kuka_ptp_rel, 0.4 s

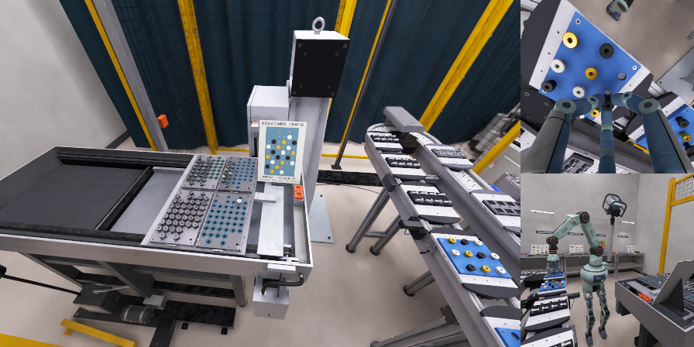R joints 72 25 108 8 45 -79, 143 -447 59, 0 0 -100, 100 3 0, 13, tips 0 -13 146, 13 8 145, -14 7 145. Torso joints 302. Base. Camera 54 211 626, 75 1 -66, 2 -100 0

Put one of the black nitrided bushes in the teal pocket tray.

PTP_REL {A1 -5.09, A2 -6.46, A3 4.42, A4 -0.29, A5 1.86, A6 3.98}
GRIP(0.0)
SET_thumb({thumb_x 0.0, thumb_y -2.2, thumb_z 0.2})
SET_index({index_x 3.0, index_y 1.0, index_z 1.0})
SET_middle({middle_x -2.0, middle_y 1.1, middle_z 1.0})
